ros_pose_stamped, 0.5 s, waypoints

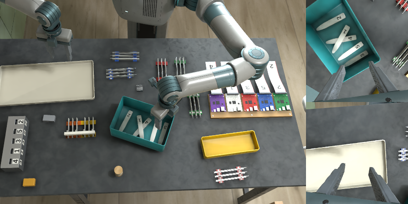R 437 -280 154, 3 0 -100, -4 100 -1, 64. L 619 209 136, 1 3 -100, -87 50 0, 64. Base. Camera 1138 202 1349, -44 -4 -90, -20 98 6
right_pose: {position: {x: 0.4367, y: -0.2801, z: 0.1540}, orientation: {x: -0.021, y: 1.000, z: -0.003, w: 0.017}}
right_gripper: {position: 0.0638}
left_pose: {position: {x: 0.6189, y: 0.2086, z: 0.1360}, orientation: {x: -0.499, y: 0.866, z: 0.009, w: 0.013}}
left_gripper: {position: 0.0639}
base: {forward: 0.0000, left: 0.0000, turn_left: 0.000}

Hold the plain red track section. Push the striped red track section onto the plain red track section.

right_pose: {position: {x: 0.4099, y: -0.1716, z: 0.1453}, orientation: {x: -0.046, y: 0.998, z: 0.004, w: 0.030}}
left_pose: {position: {x: 0.6498, y: 0.2853, z: 0.1314}, orientation: {x: -0.848, y: 0.529, z: 0.030, w: 0.015}}
base: {forward: 0.0001, left: 0.0001, turn_left: 0.000}
